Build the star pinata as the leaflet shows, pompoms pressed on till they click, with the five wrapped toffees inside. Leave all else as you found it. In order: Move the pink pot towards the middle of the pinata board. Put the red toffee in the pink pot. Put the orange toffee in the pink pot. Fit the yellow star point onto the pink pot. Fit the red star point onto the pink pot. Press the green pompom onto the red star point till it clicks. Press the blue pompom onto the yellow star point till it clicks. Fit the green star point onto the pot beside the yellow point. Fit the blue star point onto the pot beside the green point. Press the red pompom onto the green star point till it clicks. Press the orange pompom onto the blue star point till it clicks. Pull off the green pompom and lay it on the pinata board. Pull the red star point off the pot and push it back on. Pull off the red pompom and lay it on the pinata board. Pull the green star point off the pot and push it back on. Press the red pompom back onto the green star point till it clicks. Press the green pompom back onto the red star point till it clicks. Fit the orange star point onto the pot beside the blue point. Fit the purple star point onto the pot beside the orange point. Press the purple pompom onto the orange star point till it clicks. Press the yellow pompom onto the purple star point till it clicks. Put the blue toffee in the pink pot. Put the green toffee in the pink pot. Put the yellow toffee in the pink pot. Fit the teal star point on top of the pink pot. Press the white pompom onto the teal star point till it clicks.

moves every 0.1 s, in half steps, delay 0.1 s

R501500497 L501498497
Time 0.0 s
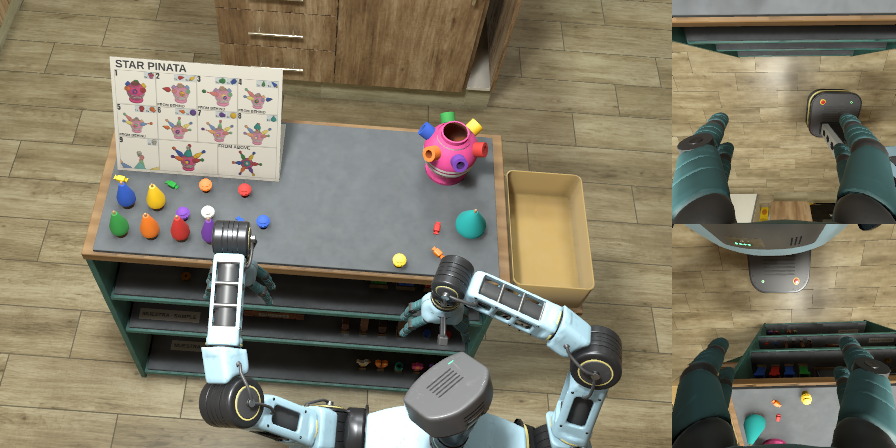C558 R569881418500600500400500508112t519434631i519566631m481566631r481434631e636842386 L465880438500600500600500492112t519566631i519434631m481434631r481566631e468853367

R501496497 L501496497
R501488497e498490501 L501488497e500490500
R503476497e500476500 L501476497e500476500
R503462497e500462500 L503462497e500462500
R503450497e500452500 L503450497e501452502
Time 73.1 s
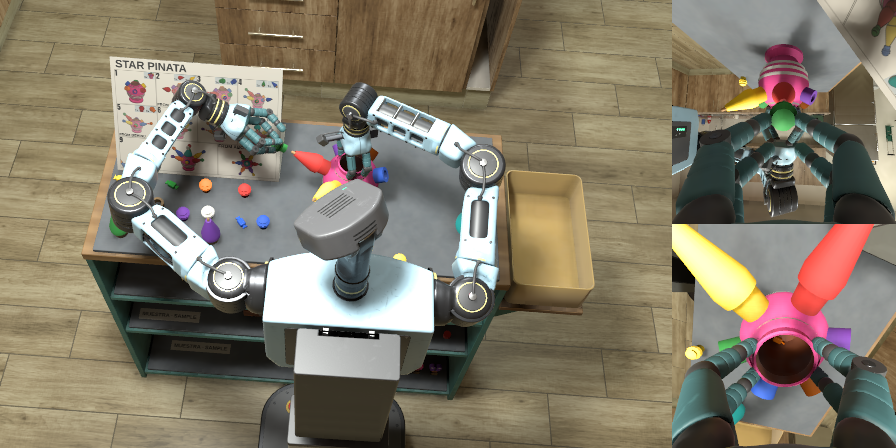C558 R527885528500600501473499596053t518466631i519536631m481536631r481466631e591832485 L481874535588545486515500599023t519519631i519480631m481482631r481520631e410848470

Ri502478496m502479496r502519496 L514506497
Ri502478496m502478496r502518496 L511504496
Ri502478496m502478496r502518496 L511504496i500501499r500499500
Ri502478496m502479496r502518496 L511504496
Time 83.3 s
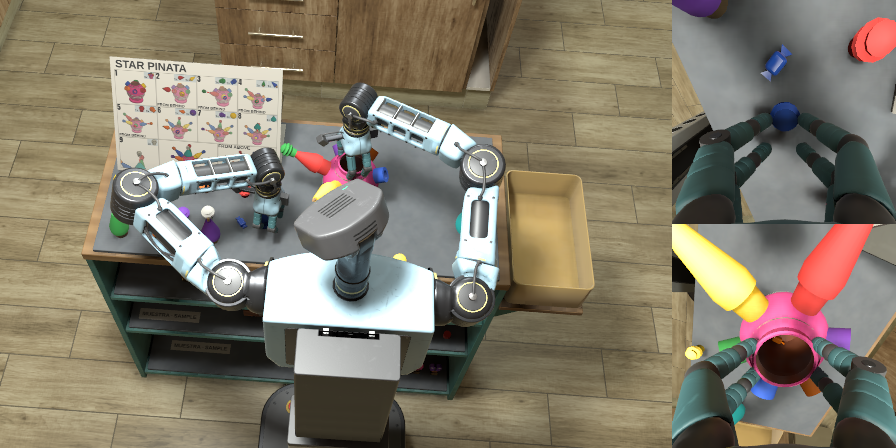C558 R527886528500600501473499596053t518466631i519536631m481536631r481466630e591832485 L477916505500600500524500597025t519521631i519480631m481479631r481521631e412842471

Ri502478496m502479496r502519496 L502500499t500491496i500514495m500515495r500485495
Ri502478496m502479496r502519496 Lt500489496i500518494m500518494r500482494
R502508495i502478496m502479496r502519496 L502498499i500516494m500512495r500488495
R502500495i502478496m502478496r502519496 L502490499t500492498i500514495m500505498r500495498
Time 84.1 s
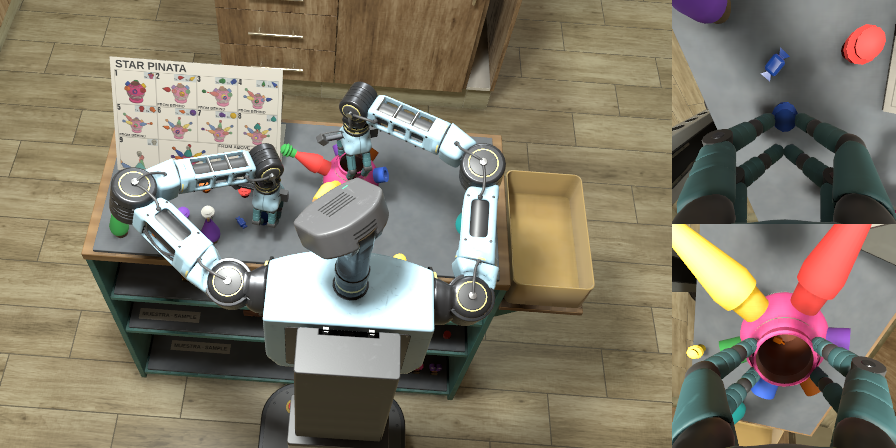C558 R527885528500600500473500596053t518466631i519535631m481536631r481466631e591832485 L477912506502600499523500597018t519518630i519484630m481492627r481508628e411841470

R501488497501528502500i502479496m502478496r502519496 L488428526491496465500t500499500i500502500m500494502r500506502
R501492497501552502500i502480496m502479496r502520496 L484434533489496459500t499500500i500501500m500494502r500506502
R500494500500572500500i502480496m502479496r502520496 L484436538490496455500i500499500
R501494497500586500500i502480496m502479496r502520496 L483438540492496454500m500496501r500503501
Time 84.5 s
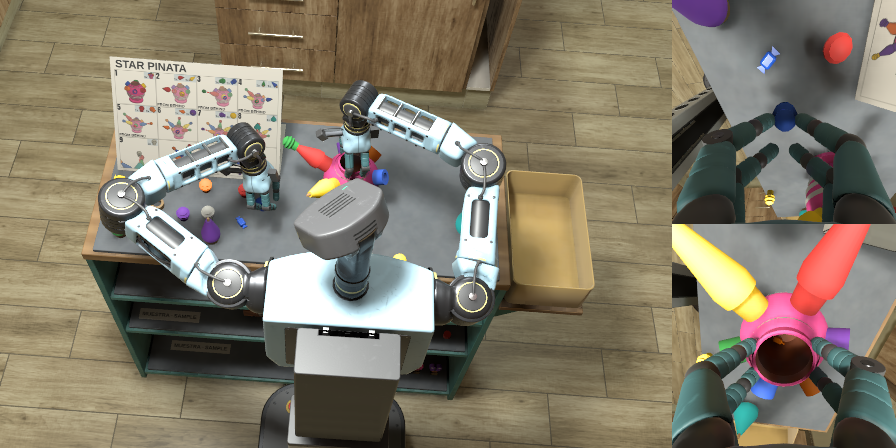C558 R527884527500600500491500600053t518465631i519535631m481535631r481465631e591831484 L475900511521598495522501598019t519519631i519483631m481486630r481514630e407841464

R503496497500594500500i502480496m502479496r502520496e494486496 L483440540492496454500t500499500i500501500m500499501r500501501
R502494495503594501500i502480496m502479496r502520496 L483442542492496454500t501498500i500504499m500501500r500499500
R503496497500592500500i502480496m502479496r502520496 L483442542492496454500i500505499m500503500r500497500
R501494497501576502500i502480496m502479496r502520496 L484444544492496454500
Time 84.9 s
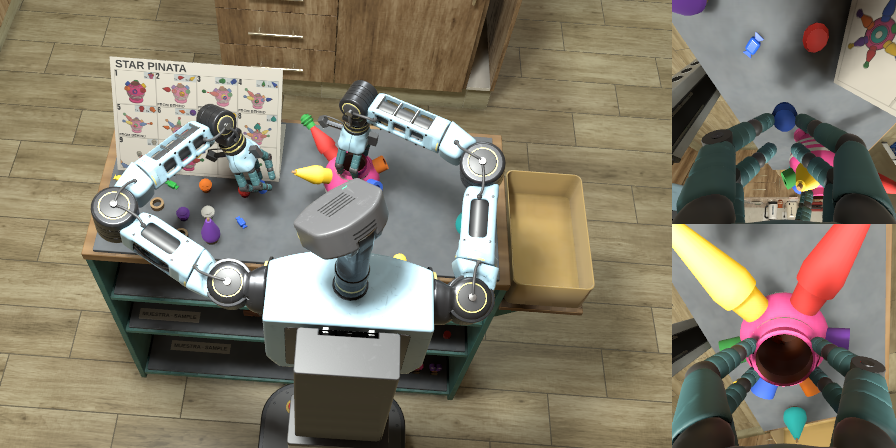C558 R527884528500600500542500591053t518465631i519535631m481535631r481465631e590829484 L473890518546588490519501598020t519519631i519483631m481484630r481515630e404843460

R503496497500558500500i502480496m502479496r502520496 L484444544492496454500i500503500m500501500r500499500
R503502497500534500500i502480496m502479496r502520496 L485444546492496454500i500502500m500499500r500501500
R503506497i502480496m502479496r502520496 L487444545494496455500t500499500i500501500m500498500r500502500
R501510497i502480496m502479496r502520496 L489446546494496455500
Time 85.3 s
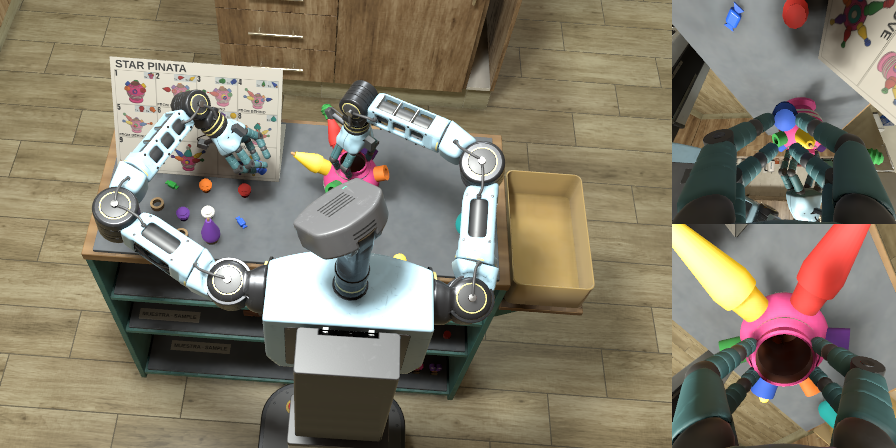C558 R527884528500600500568500573053t518465631i519535631m481535631r481465631e590828483 L470881526568572487518501598019t519519631i519483631m481486630r481514630e404845461

R501510497i502480496m502479496r502520496 L493448545495496457500r500502500
R501510497i502480496m502479496r502520496 L498454541495496462500m500499501e520504533
R503512497i502480496m502479496r502520496 L505460537495496468500i500501500e521498529
R501512497i502480496m502479496r502520496 L517474528496496478500e518502527
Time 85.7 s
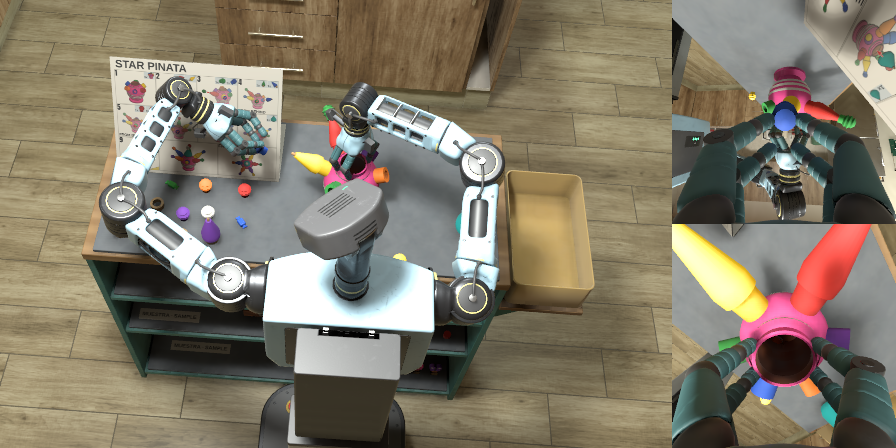C558 R527885527500600500569500572053t518465631i519535631m481535631r481466631e590829484 L469872533583554486516500599020t519519631i519483631m481484631r481516630e407846465

Ri502480496m502479496r502520496 L526488520499498485500m500499500e517502524
Rt500512498i502480496m502479496r502520496 L531500510
Ri502480496m502479496r502520496 L529506502
Ri502479496m502479496r502519496 L519504499
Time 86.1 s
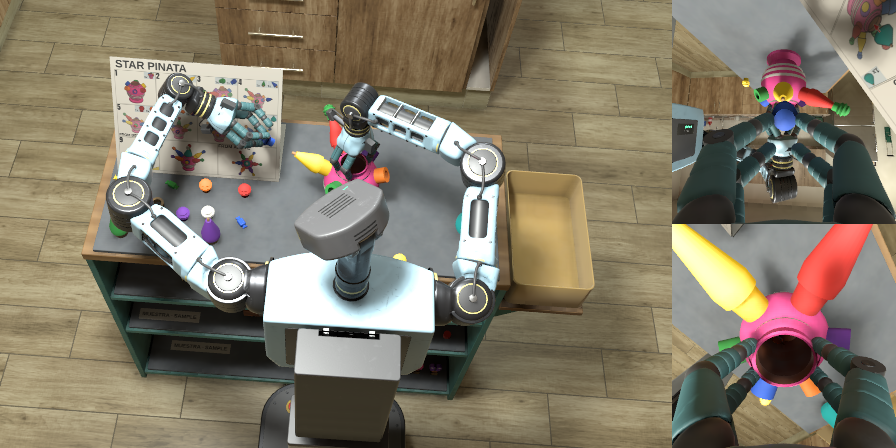C558 R527885528500600500569500572053t518466631i519535631m481535631r481466631e590829484 L473870537587547487515500599020t519519631i519482631m481483631r481516630e409846469

Ri502479496m502479496r502519496 L509504497i500501499
Ri502479496m502479496r502519496
Ri502479496m502479496r502519496 L501500497
Ri502479496m502479496r502519496
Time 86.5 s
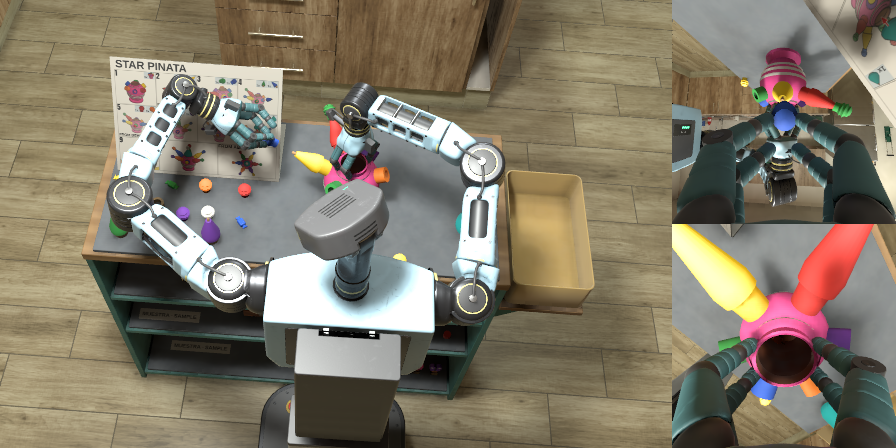C558 R527885528500600500569500572053t519466631i519536631m481536631r481466630e590829484 L475871536587547487515500599020t519519631i519482631m481483631r481516630e409846469

Ri502479496m502479496r502519496
Ri502479496m502479496r502519496
Ri502479496m502479496r502519496 L503500497
Ri502479496m502479496r502519496 L507502495499500498500
Ri502479496m502479496r502518496 L514508493
Ri502479496m502479496r502518496 L526514490499500496500
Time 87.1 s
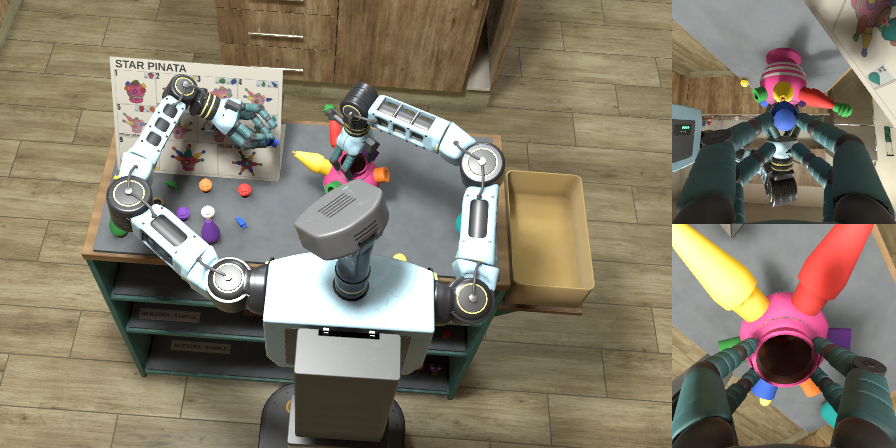C558 R527885528500600500569500572053t519466631i519536631m481536631r481467630e590829484 L475871536588546487515500599021t519519631i519482631m481483631r481516630e409846469

Ri502479496m502479496r502518496 L535518490498500494500
Ri502479496m502478496r502518496 L537518491
Ri502479496m502478496r502518496 L531516493501500496500
Ri502479496m502478496r502518496 L525512493
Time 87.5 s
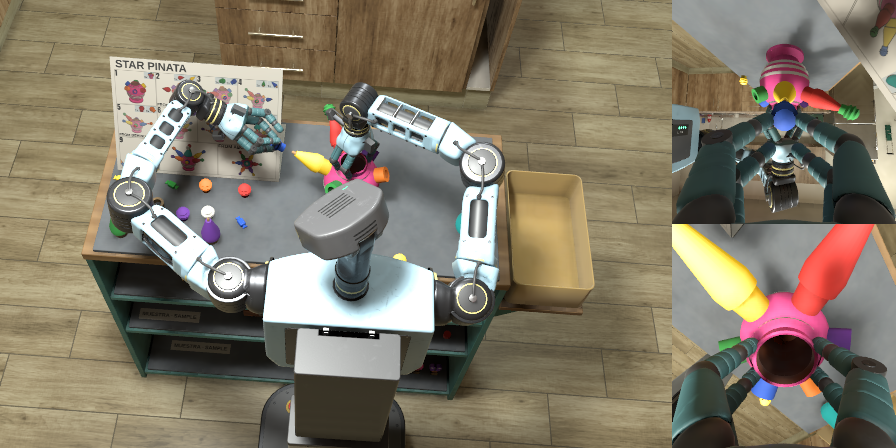C558 R527886528500600501569500572053t519467630i519536631m481536631r481467630e590829484 L480874535589544486515501599021t519519631i519482631m481483631r481516630e409848469

Ri502479496m502478496r502518496 L517508494
Ri502479496m502478496r502518496 L513504495
Ri502479496m502478496r502518496 L511504496t500499500
Ri502479496m502478496r502518496 L512504498
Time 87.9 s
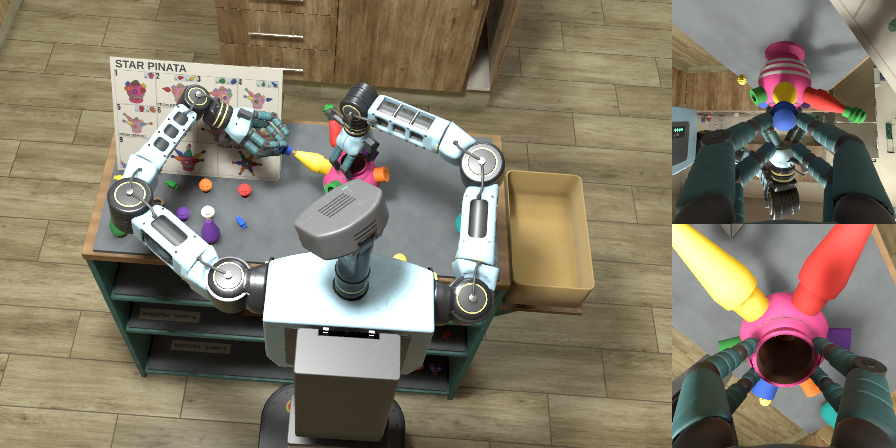C558 R527886528500600501569500572053t519467630i519536631m481536631r481467630e590829484 L483875535589543486515500599022t519519631i519481631m481483631r481516630e409848469

Ri502479496m502478496r502518496 L511504496
Ri502479496m502478496r502518496 L509502497
Ri502478496m502478496r502518497
Ri502478496m502478496r502518497
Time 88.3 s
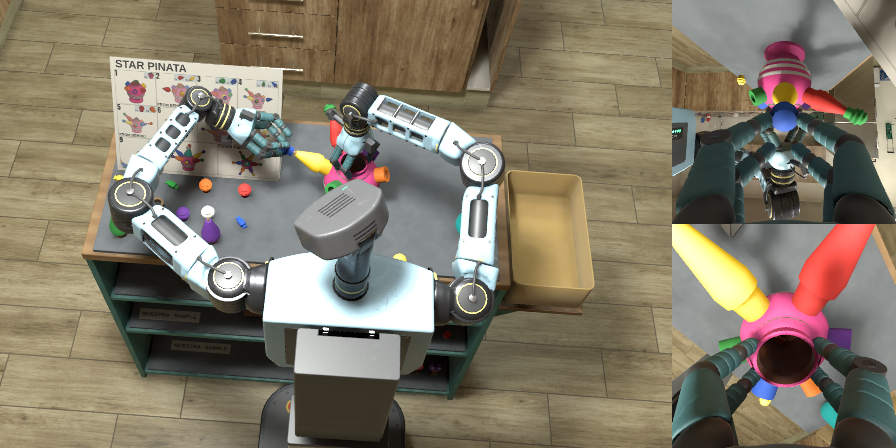C558 R527886528500600501569500572053t519467630i519536631m481536631r481467630e590829484 L484876534589543487515500599022t519520632i519481631m481483631r481516630e410849469

Ri502478496m502478496r502518497
Ri502478496m502478496r502518497
Ri502478496m502478496r502518497
Ri502478496m502478496r502518497
Ri502478496m502478496r502518497
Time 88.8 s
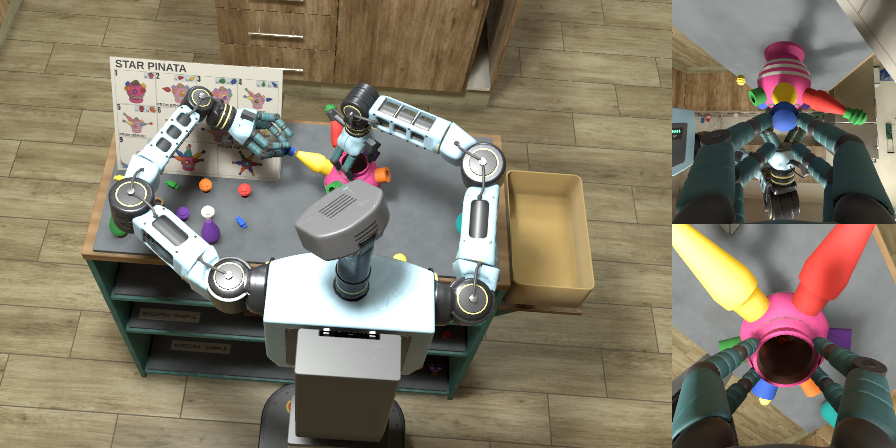C558 R528886528500600500569500572053t519467630i519536631m481536631r481467630e590829484 L485876534589543487515500599022t519520632i519481631m481483631r481516630e410849470

Ri502478496m502478496r502518496 L506502498
Ri502478496m502478496r502518496 L508504497
Ri502478496m502478496r502518496 L511506496
Ri502478496m502478496r502518497 L513506495
Ri502478496m502478496r502518497 L518508496
Ri502478496m502478496r502518497 L519508495
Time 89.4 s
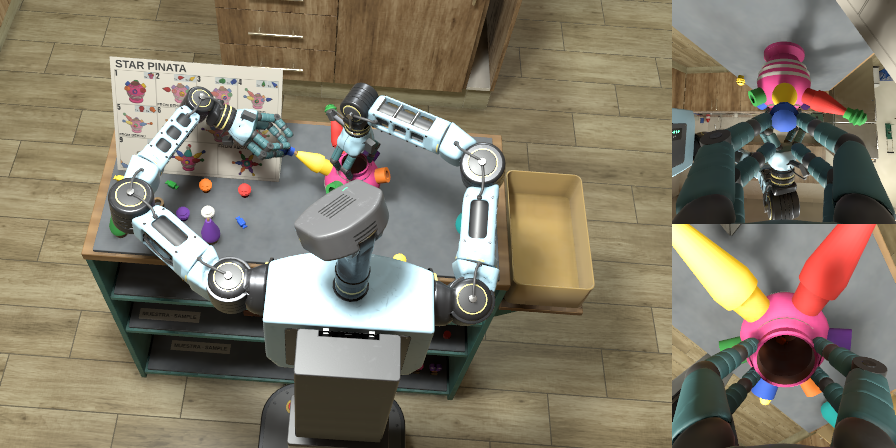C558 R527886528500600500570500572053t519467630i519536631m481537631r481467630e590829484 L485876534589543487515500599022t519519631i519481631m481483631r481516630e410849470

Ri502478496m502478496r502517497 L521508494
Rt499509499i502478496m502478496r502517497 Lt500498500i500504500m500501500r500499500
Ri502478496m502478496r502517497 Li500505499m500503499r500498499
Ri502479497m502478497r502516497 Lt500497499i500506499m500504499r500497499
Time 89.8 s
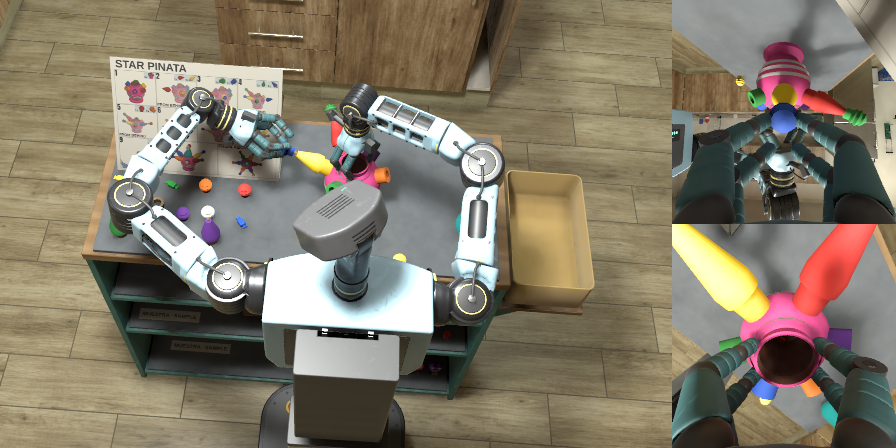C558 R527886528500600500570499572053t518468630i519537631m481537631r481467630e591829484 L485876534589544488514499599022t519519631i519480631m481483631r481516630e410849470

Rt500509499i502479497m502478497r502516497 Li500507499
Ri502479497m502478497r502516497
Ri502477496m502478496r502516497 Lt500496500i500509499m500503499r500497500
Ri502478496m502478496r502516497 Lt500495500i500511498m500504499r500496499
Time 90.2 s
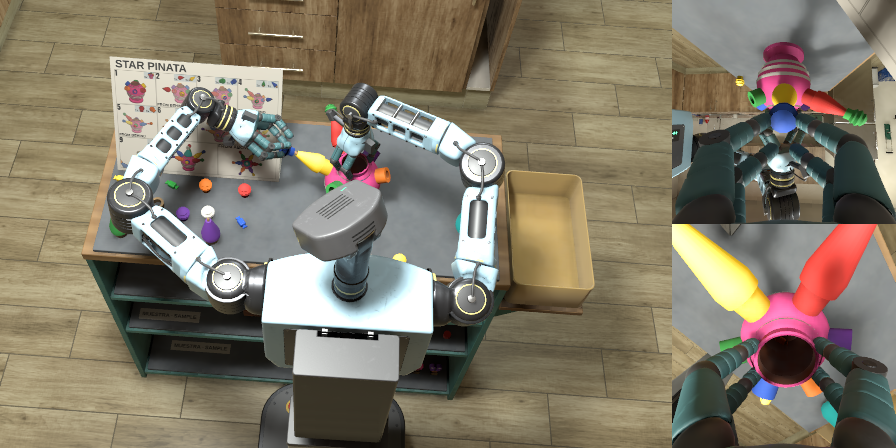C558 R527886527500600500570499572053t518468630i519537631m481538631r481468630e591829484 L485877534589544488514499599022t519519630i519480631m481486630r481514630e410849470

Ri502478496m502478496r502516497 Lr500496499
Ri502478496m502478496r502516497 L519508495m500502499r500498499
Ri502479496m502478496r502516497 L521510494t500497500i500509498m500499500r500501500
Ri502479496m502478496r502516497 Lt500498500i500507499m500497501r500503501
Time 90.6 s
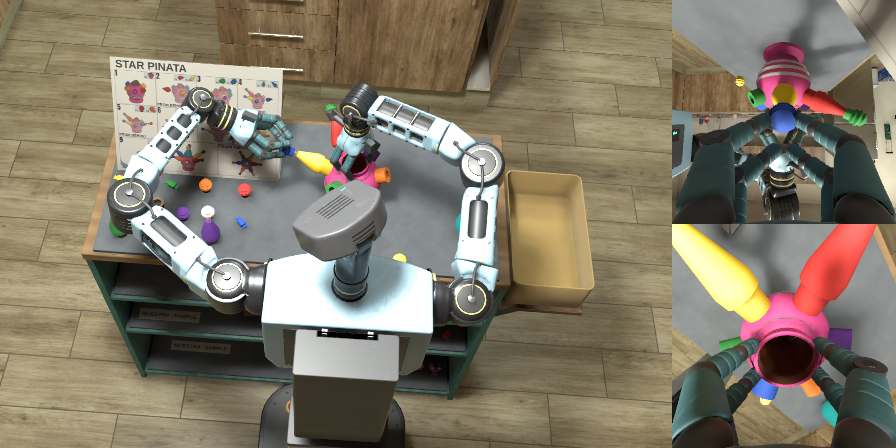C558 R527886527500600500570499572053t518468630i519537631m481538631r481468630e591829484 L485876534589544488514499599022t519518630i519480631m481490629r481510629e410849470

Ri502479496m502478496r502516497 Li500506499m500496501r500504501
Rt500508499i502478496m502478496r502515497 Lt500499500i500505499m500496501r500504501
Ri502479496m502478496r502515497 Li500506499r500502501
Ri502479496m502478496r502515497 Lt500497500i500508498m500501500r500499500
Ri502479496m502478496r502515497 Lt500495499i500512497m500505498r500495498
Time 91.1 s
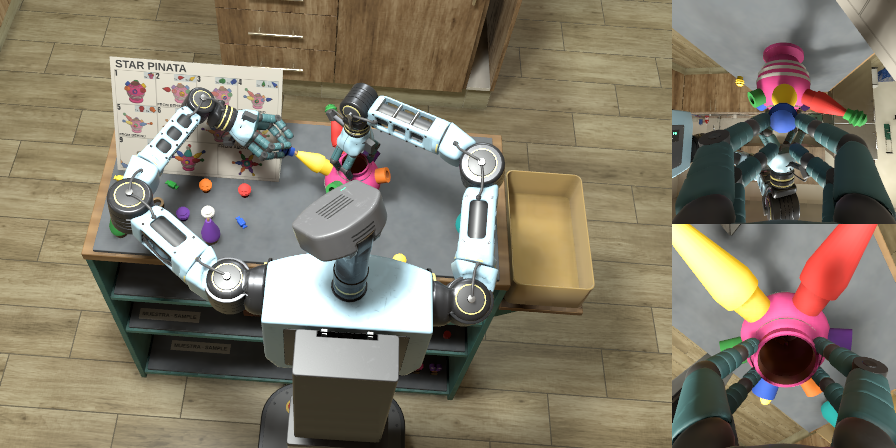C558 R527886527500600500570499572053t518468630i519537631m481538631r481468630e591829484 L485877534589544488514499599022t519518629i519480631m481486630r481514630e410849470

Ri502479496m502478496r502515497 Lt500495500r500495498
Ri502479496m502478496r502515497
Ri502479497m502478497r502515497 L516506496
Ri502479497m502478497r502515497 L508500497
